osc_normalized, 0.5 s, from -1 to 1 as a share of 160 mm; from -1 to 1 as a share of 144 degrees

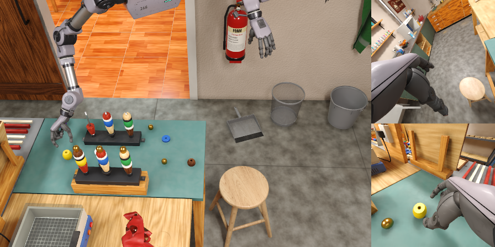R 203 -615 74, 51 -3 -86, -15 -99 -5, 36, tips 15 11 124, 24 81 125, 5 43 74, -11 40 66, -27 37 59. L 418 341 434, 0 0 -100, -100 0 0, 96, tips 15 12 123, 26 -105 124, 5 -106 125, -16 -106 122, -40 -102 103. Base. Camera 1574 -539 1482, -62 27 -73, 44 90 -5

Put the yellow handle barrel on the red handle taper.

[0.104, -0.025, -0.100, 0.000, 0.000, 0.004, 0.25, 0.000, 0.000, 0.000, 0.000, 0.000, 0.000, 0.000, 0.000, 0.000, 0.000, 0.000, 0.000, 0.000, 0.000, 0.000, 0.000, 0.000, 0.000, 0.000, 0.000, 0.000, -1.00, 0.000, 0.000, 0.000, 0.000, 0.000, 0.000, 0.000, 0.000, 0.000, 0.000, 0.000, 0.000, 0.000, 0.000, 0.000, 0.000, 0.000, 0.000]
